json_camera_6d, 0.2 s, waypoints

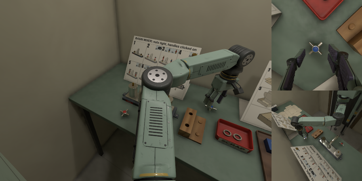R 398 55 649, 0 77 64, -97 15 -19, 58. Base. Head 31 40. Camera 523, 0 -77 -64
{"arm": {"position": [0.398, 0.055, 0.649], "rotation": [0.241, 0.621, -0.746, -0.971, 0.152, -0.187], "gripper": 0.058}, "base": [0.000, 0.000, 0.000], "head": [0.544, 0.691]}

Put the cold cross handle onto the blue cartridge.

{"arm": {"position": [0.397, 0.062, 0.657], "rotation": [0.216, 0.625, -0.750, -0.976, 0.136, -0.167], "gripper": 0.058}, "base": [0.000, 0.000, 0.000], "head": [0.543, 0.691]}
